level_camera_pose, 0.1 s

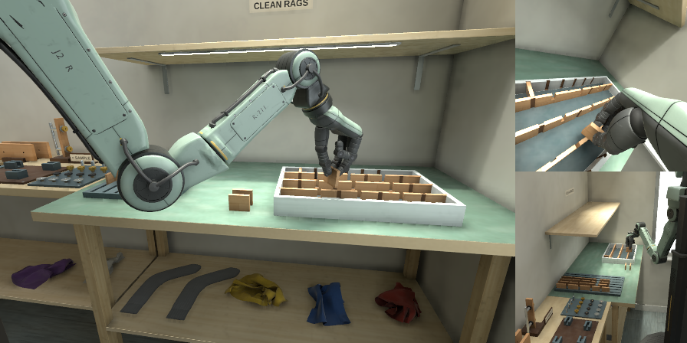R 183 182 640, -2 100 7, 93 -1 37, 4, tips 19 46 149, 31 69 150, 8 68 150, -13 45 71. Base. Camera 295, 0 28 96, 100 2 0
R546546410498600507593499537004t500500500i500500500m500500500r500500500 B500500500

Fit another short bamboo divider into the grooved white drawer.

R559546405502600509599497513000t502515495i499493498m500493497
